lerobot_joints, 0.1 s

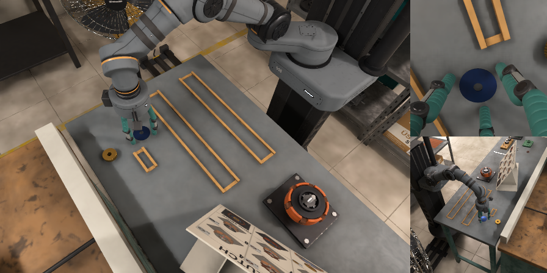R joints 43 -39 50 69 -20 72 44, 640 -141 13, 0 -1 -100, 93 38 0, 67. Torso joints 707. Base. Camera 787 338 752, -34 -39 -85, -79 62 3
{"j1.pos": 42.5, "j2.pos": -38.6, "j3.pos": 50.4, "j4.pos": 68.5, "j5.pos": -20.4, "j6.pos": 71.7, "j7.pos": 44.2, "grip.pos": 52, "t1.pos": 707.2, "forward.pos": 0.0, "left.pos": 0.0, "turn_left.pos": 0.0}

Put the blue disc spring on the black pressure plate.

{"j1.pos": 42.5, "j2.pos": -38.5, "j3.pos": 50.4, "j4.pos": 68.4, "j5.pos": -20.4, "j6.pos": 71.8, "j7.pos": 44.1, "grip.pos": 34, "t1.pos": 707.1, "forward.pos": 0.0, "left.pos": -0.1, "turn_left.pos": 0.0}
